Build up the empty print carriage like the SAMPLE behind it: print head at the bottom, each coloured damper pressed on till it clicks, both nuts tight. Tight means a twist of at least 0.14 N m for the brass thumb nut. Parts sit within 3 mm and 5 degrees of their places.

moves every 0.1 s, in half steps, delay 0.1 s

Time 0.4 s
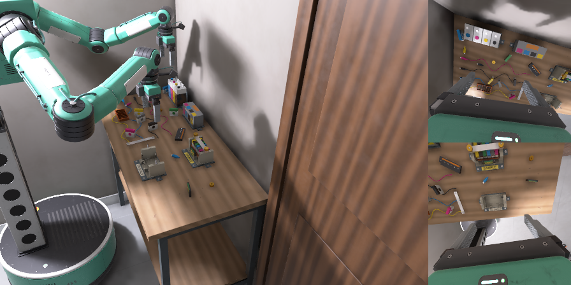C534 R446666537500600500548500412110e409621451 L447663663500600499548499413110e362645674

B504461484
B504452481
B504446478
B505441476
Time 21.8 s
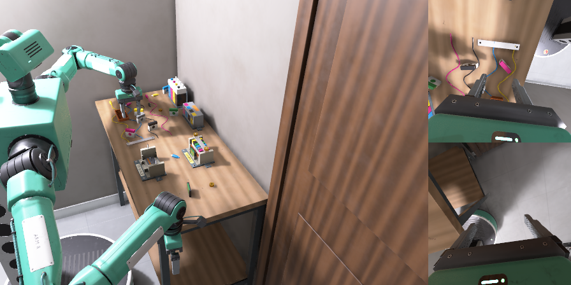C534 R474731430500600500526500403110e417686356 L405709613500600500409500458059e325660661

L440498609e379472473
L438498610
L439502607
L442512603
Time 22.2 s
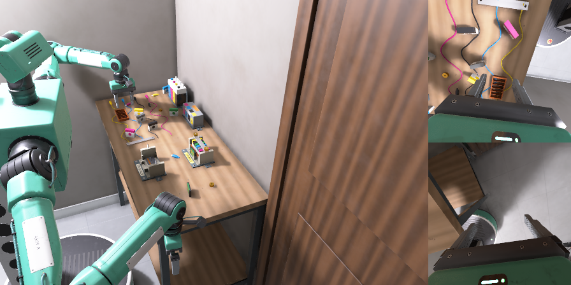C534 R474731430500600500526500403110e417687356 L393709636500600499409500458059e302653654

L450534585503502501500
L463552567
L478556539
L489548517e497504499
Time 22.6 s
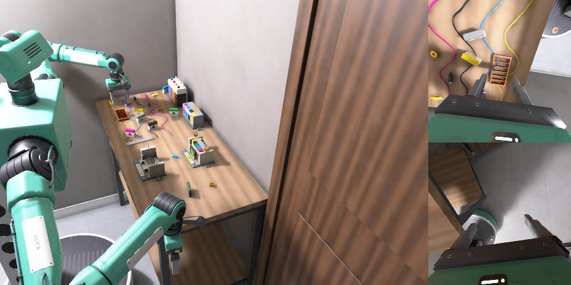C534 R474731430500600500526500403110e417687356 L386718651500600500409500459059e293650650

L495528503
hold
hold
L499498498
hold
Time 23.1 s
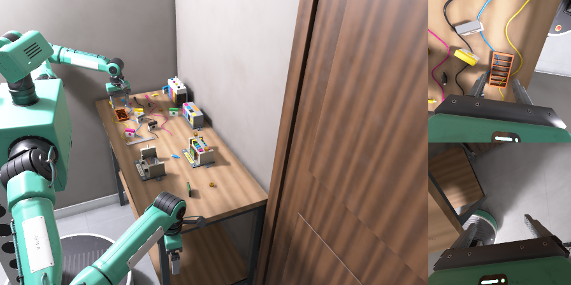C534 R474731430500600500526500403110e417687356 L385722651500600500409500459059e293650650

hold
hold
L501500497
hold
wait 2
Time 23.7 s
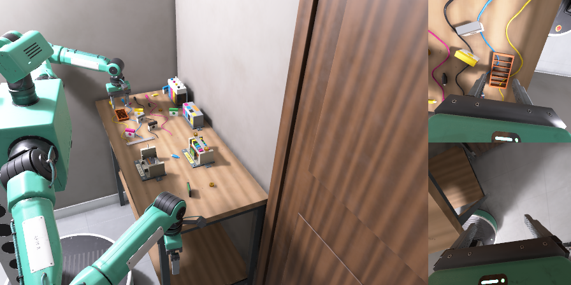C534 R474731430500600500526500403110e417687356 L386722651500600500409500459059e294651650

L496514497499498498509
L497530495
L497542495
L499544498
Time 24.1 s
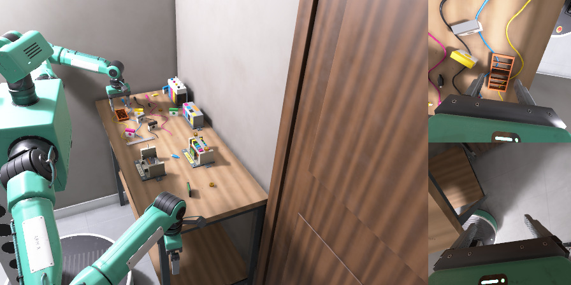C534 R474731430500600500526500403110e417687356 L386728650500600500409500458068e295650651

L497540499
L497530499
L497516499
hold
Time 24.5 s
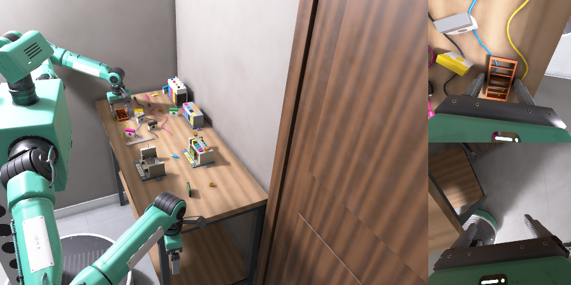C534 R474731430500600500526500403110e417687356 L385735650500600500409500458068e296650651

hold
hold
L499498498500500500479
hold
hold
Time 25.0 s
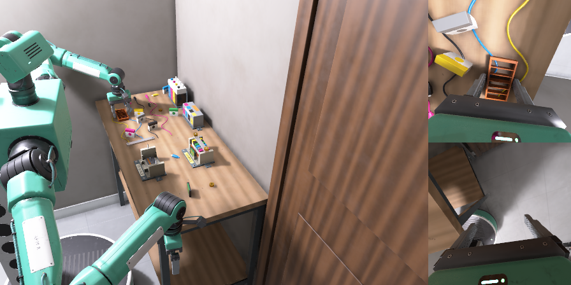C534 R474731430500600500526500403110e417687356 L385735650500600500409500458053e296651651

hold
hold
L498498501500500500493
L498498501500500500504
hold
L499500498
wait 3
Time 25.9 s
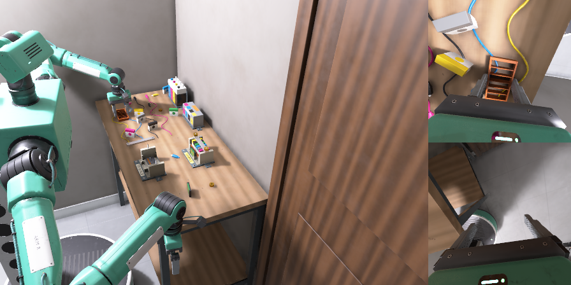C534 R474731430500600500526500403110e417687356 L385735651500600500409500458053e296651652

L499474498
L500446500
L502414499
L503394494e487504493
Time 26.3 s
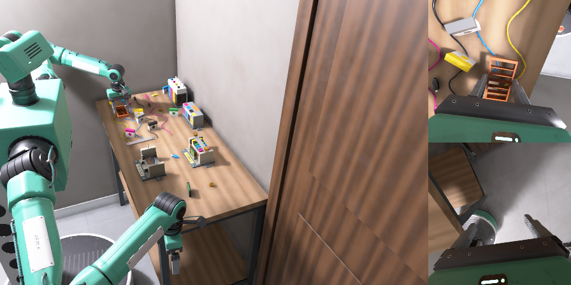C534 R474731430500600500526500403110e417687356 L386725651500600500409500458053e294650650

L513394473e504516503
L526406450
L541436424
L550466403
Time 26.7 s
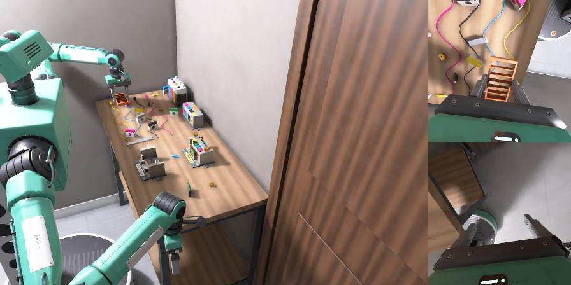C534 R474731430500600500526500403110e417687356 L391706641500600500409500458053e298653652

L557488393
L557498393
L555500394
L556500391
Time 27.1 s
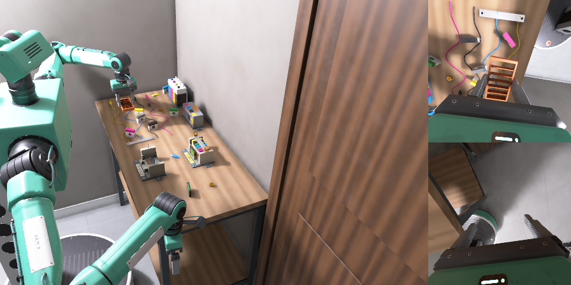C534 R474731430500600500526500403110e417687356 L402705619500600500409500458053e319658660

L556498391
L556498391e644528512
L557498393497498499500
L555498394
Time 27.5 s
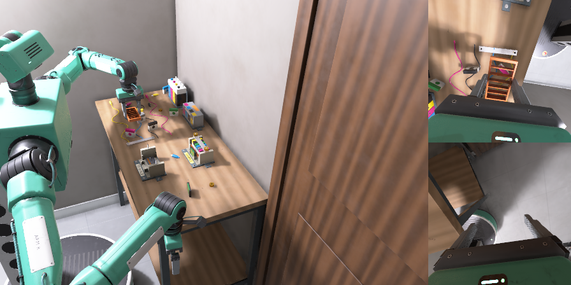C534 R474731430500600500526500403110e417687356 L414705597500600500409500458053e349664662

L556500391
L556500391
L556500391e646512450
L555498394
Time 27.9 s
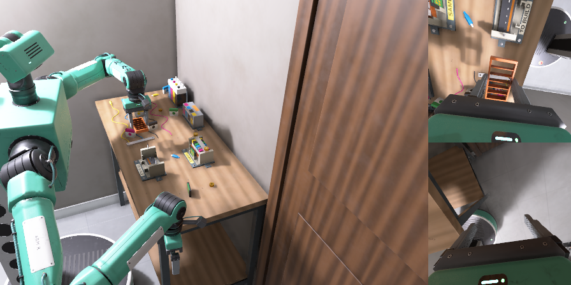C534 R474731429500600500526500403110e417687356 L426705575499600500409500458053e380668654

L550498399
L548500407
L544506413e590502439
L542516421e575480445
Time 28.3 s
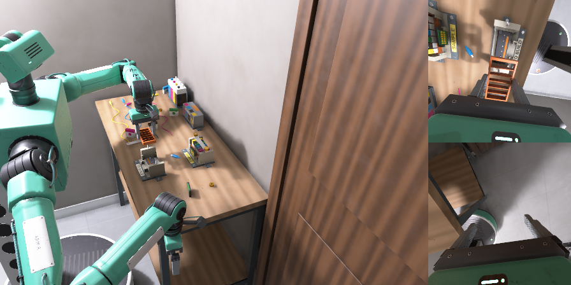C534 R474731429500600500526500403110e417687356 L436705555499600500409500458053e404669640

L530532441e552486457
L519546463
L506550486
L499542498
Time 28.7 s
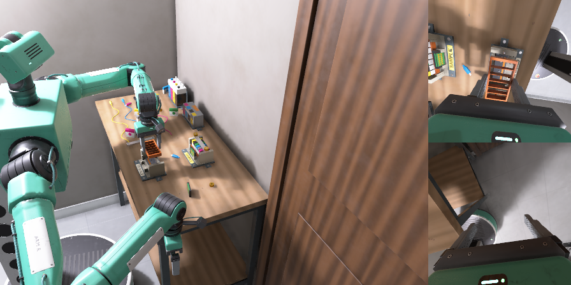C534 R474731429500600500526500403110e417687356 L441714545499600500409500457053e411669633

L496524502
L498508501
hold
hold
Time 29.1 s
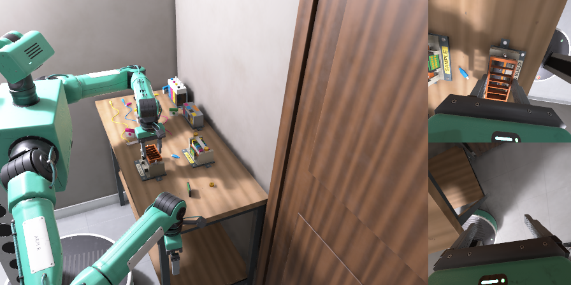C534 R474731429500600500526500403110e417687356 L441717545500600500409500457053e411671633

hold
hold
L495498503
L496498505
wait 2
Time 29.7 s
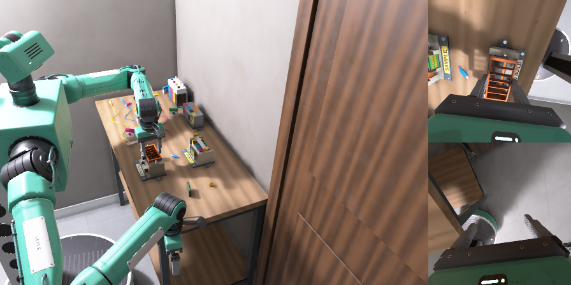C534 R474731429500600500526500403110e417687356 L441717546500600500409500458053e410671633

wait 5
L497502499
L497504499
L498508501
L498508501
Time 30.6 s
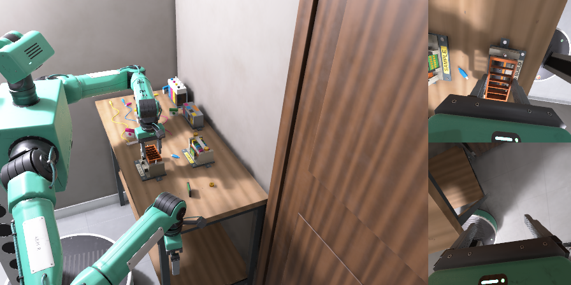C534 R474731429500600500526500403110e417687356 L441718546500600500409500458053e410672633

L496508502
L498508501
L498508501
L498510501
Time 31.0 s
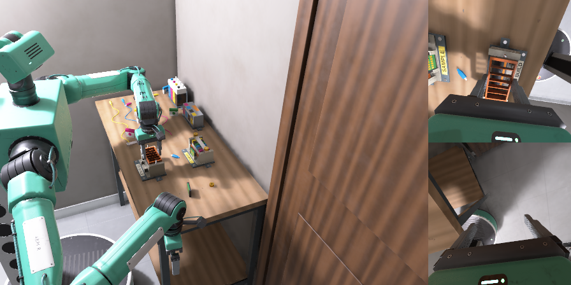C534 R474731429500600500526500403110e417687356 L441720546500600500409500457053e410673633

L496510502
L496510502
L498510501
L498512501
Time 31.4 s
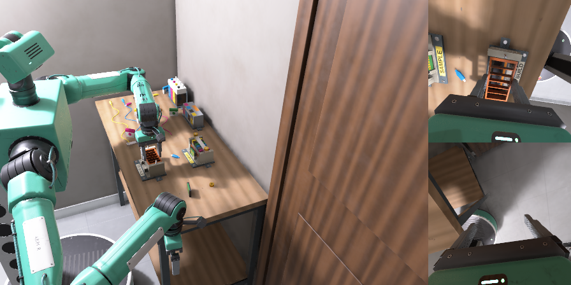C534 R474731429500600500526500403110e417687356 L441723546500600500409500457053e410675633

L498512501
L498510501
L498506501
L496506502
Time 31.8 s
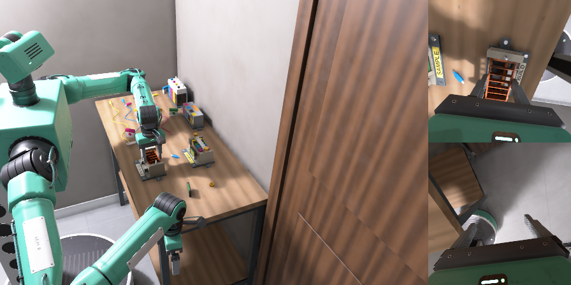C534 R474731429500600500526500403110e417687356 L441725546500600500409500457053e410676633

L496508502
L498510501
L498512501
L498512501
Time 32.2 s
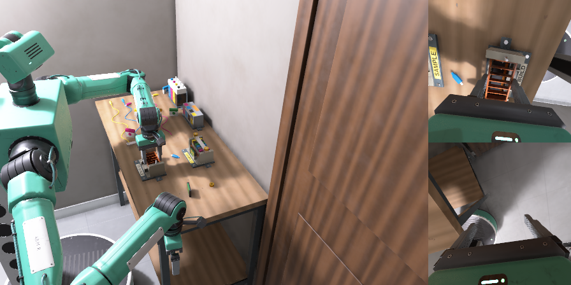C534 R474731429500600500526500403110e417687356 L441727546500600500409500458053e409677633

L496510502
L496506502
L498502501
L498498501
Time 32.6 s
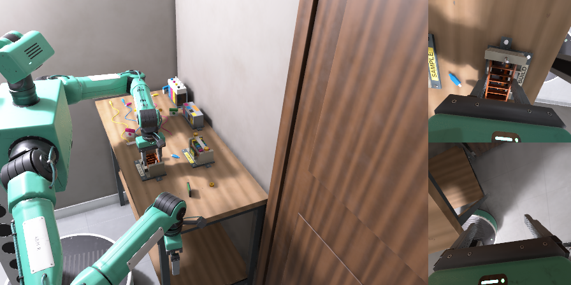C534 R474731429500600500526500403110e417687356 L441729546500600501409500457053e409678633

hold
hold
hold
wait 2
L498498501500500500512
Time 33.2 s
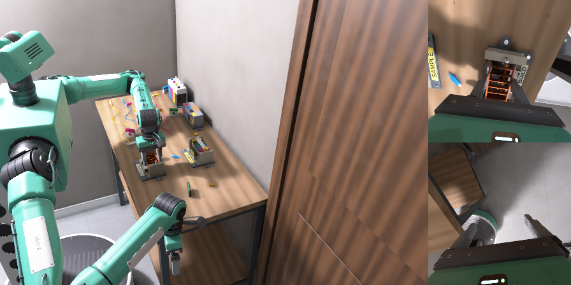C534 R474731429500600500526500403110e417687356 L441729546500600500409500457053e409678633

hold
hold
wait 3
L498474501
L498444501
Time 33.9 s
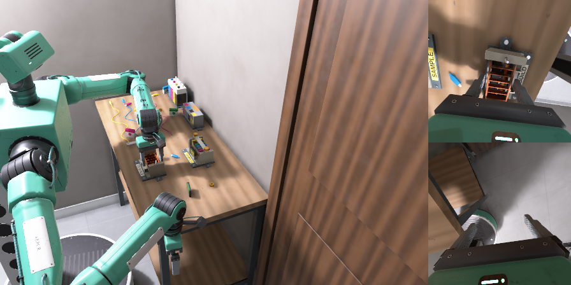C534 R474731429500600500526500403110e417687356 L441728546499600500409500457065e409677633

L504416495
L511410487500502500500
L535430468500506500500
L557458449500508500500
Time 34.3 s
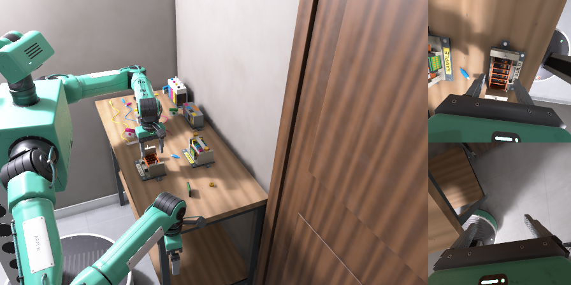C534 R474731429500600500526500403110e417687356 L443712544500600500409500458065e414669630

L570482436500510500500
L574494431499512498500
L582498425499512498500
L587500420499512498500e557488407
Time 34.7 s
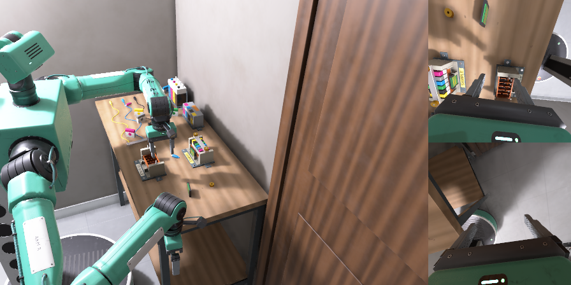C534 R474731429500600500526500403110e417687356 L458709530499600500406499466065e426667614

L587506420499512498500
L584514424501512497500
L571534437501510497500
L553554451499508498500
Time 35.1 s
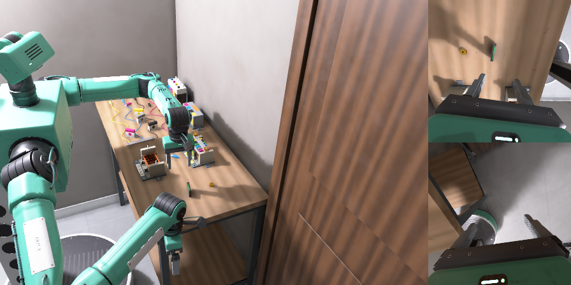C534 R474731429500600500526500403110e417687356 L475711513499600500404499474065e435667595

L531560472499506498500
L512550489
L502528499
hold
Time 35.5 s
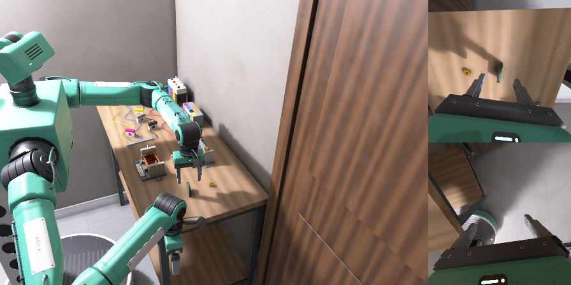C534 R474731429500600500526500403110e417687356 L481722508499600500403499477065e436672590

hold
hold
hold
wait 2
L496512502500500500460
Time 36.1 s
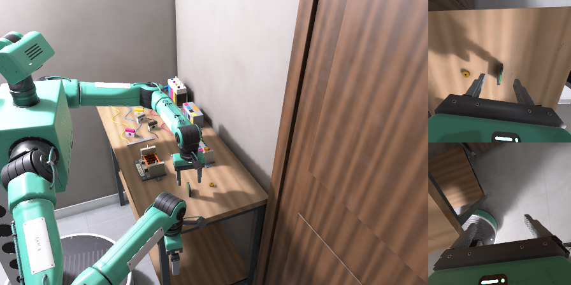C534 R474731429500600500526500403110e417687356 L481722508500600500403500477065e436672590

L495526503500498500460
L495530503500498500471
L496524502
L498514501
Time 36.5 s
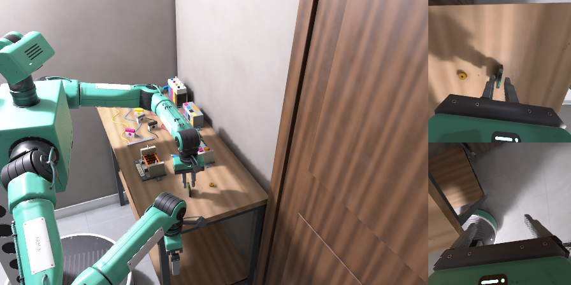C534 R474731429500600500526500403110e417687356 L481728508500600500403500476022e436675590

hold
hold
hold
L498498501499500498478
hold
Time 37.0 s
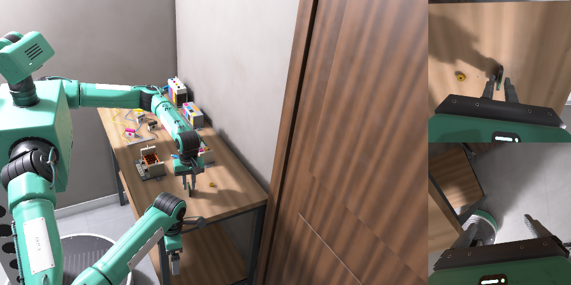C534 R474731429500600500526500403110e417687356 L481728508500600500403500476014e436676590

hold
hold
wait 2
L496474502e504480498
L496446502
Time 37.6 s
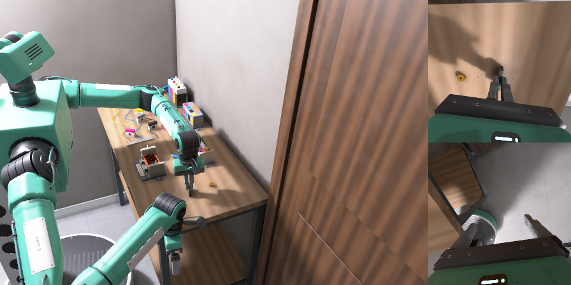C534 R474731429500600500526500403110e417687356 L481727508500600500403500476007e436674590

L496412505500500500500
L487398509
L465398523500496500500
L438420542500492500500
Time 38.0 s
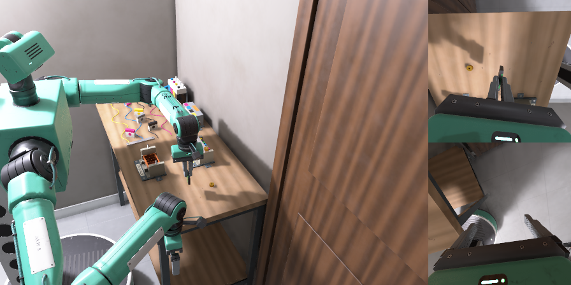C534 R474731429500600500526500403110e417687356 L478708510501600500403500475007e436665593

L415450558500490500500e474482570
L404478567499490503500e465494580
L398492568499488503500
L398496568499488503500
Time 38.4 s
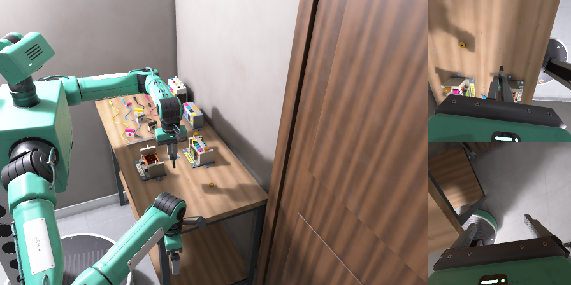C534 R474731429500600500526500403110e417687356 L460701523501600500405500468007e429663610

L400502567501490502500
L407504563501490502500
L413508558501490502500
L420514554500490500500
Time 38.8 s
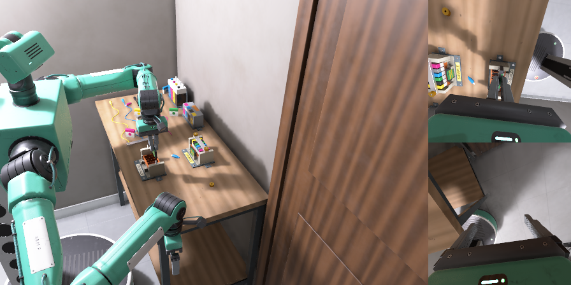C534 R474731429500600500526500403110e417687356 L441702536501600500408501461007e419665625

L437530543
L456548528499496503500
L476560515
L491560505
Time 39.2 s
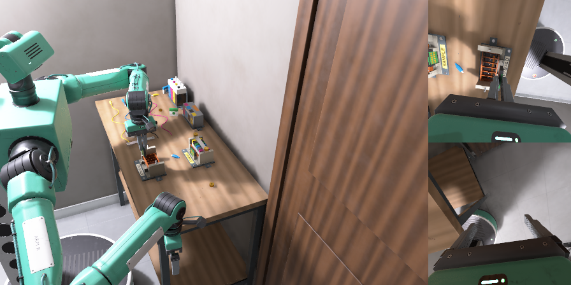C534 R474731429500600500526500403110e417687356 L432711542500600500409500458007e412670632

L496554502
L498544501
L498524501e496508502
L498508501
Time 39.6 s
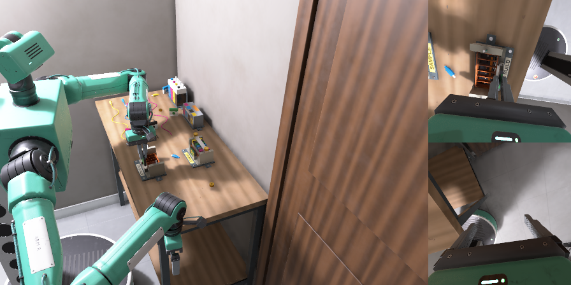C534 R474731429500600500526500403110e417687356 L432720542500600500409499458007e411675632

hold
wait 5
L498500501
L498504501
L498508501
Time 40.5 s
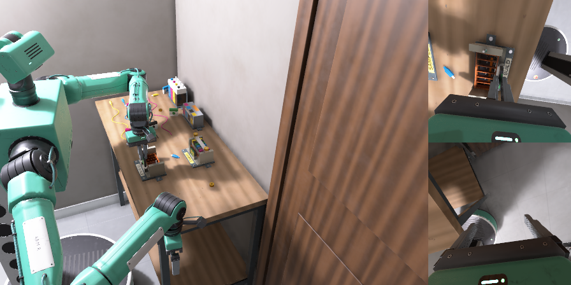C534 R474731429500600500526500403110e417687356 L432721542500600500409500458007e410675633

L498508501
L498508501
L498508501
L498508501
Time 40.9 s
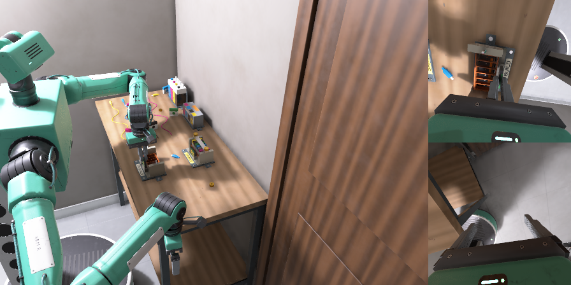C534 R474731429500600500526500403110e417687356 L432723542500600500409500458007e410676632

L498510501
L496510502
L496510502
L498508501
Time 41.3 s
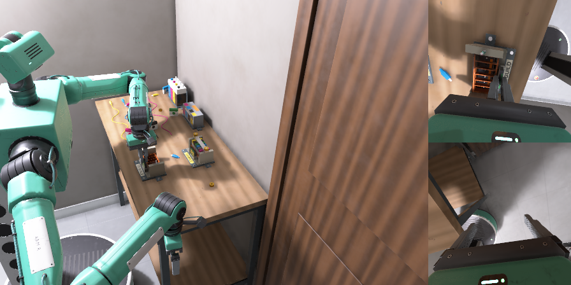C534 R474731429500600500526500403110e417687356 L432725542500600500409500458007e410678633

L498506501
hold
hold
hold
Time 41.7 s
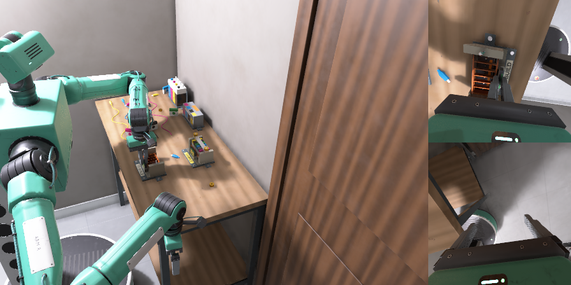C534 R474731429500600500526500403110e417687356 L432726542500600500409500458007e410678633

L498498501500500500512
hold
hold
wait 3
L498474501499500498512
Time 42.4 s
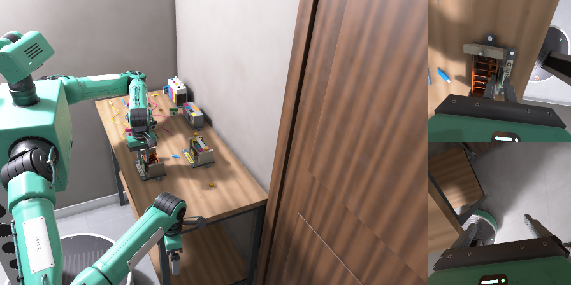C534 R474731429500600500526500403110e417687356 L432726542500600500409499458019e410678632

L497448504
L495426512502504499500
L488424524500508500500
L477440551500514500500
